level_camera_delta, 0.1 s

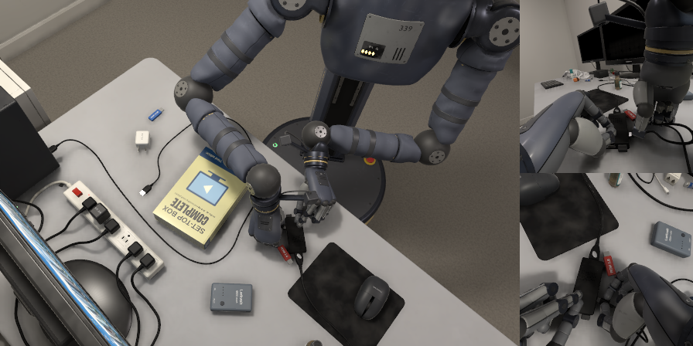R 121 1024 401, 29 87 39, -14 44 -89, 1, tips 17 33 109, 19 53 107, 7 45 63, -10 43 56, -22 42 51. L 172 1003 409, -34 72 -60, -42 46 79, 0, tips 19 -39 121, 17 -51 125, 7 -43 74, -10 -40 66, -22 -39 60. Base. Camera 1028, 6 88 48, 100 -7 0

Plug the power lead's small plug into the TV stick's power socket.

R501505502502500500499t501511494i501494497m500500500r500500500l500500500 L500506498501500499500t497504502i501507497m500500499r500500499l501500499
